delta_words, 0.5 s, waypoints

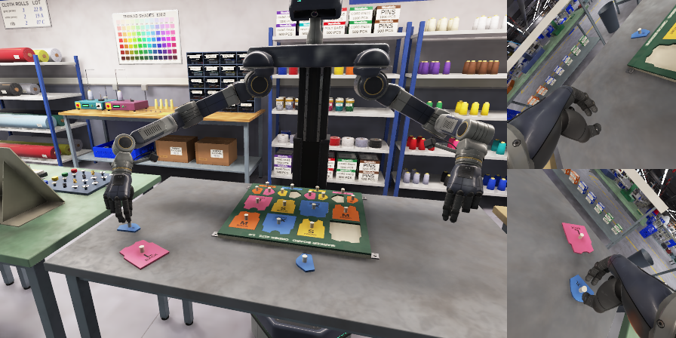R -416 467 889, 1 100 0, 9 0 -100, 22, tips 15 28 124, 24 65 126, 6 65 125, -10 40 66, -22 39 59. L 535 396 747, 0 100 0, 57 0 82, 22, tips 15 -28 125, 24 -65 125, 6 -66 126, -10 -40 66, -22 -39 59. Base. Camera 513, 0 33 94, 100 1 0

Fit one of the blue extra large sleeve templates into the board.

R right 1 down 23 away 2 tipaway 0 close 1t500502501i500497500m500498500r500500500l501500500 L right 0 close 1t500500500i500500500m500500500r500500500l500500500
